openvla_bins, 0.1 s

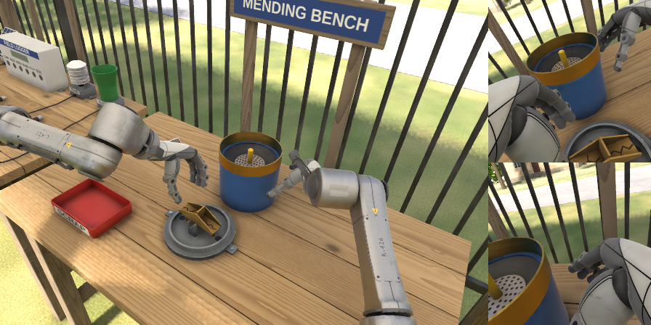R 100 45 868, -61 28 74, 61 -43 66, 104, tips 9 -10 133, 25 112 135, 6 113 135, -11 113 131. L -126 62 787, 18 87 46, -56 47 -68, 59, tips 12 -13 134, 25 -88 136, 6 -88 136, -11 -89 131. Base. Camera 640, 5 -80 -59

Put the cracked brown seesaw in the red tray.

128 128 128 128 128 128 255 128 128 128 128 128 128 128 128 128 128 128 128 131 132 126 129 127 130 148 128 128 128 128 128 128 128 128 128 128 128 128 128 128 128
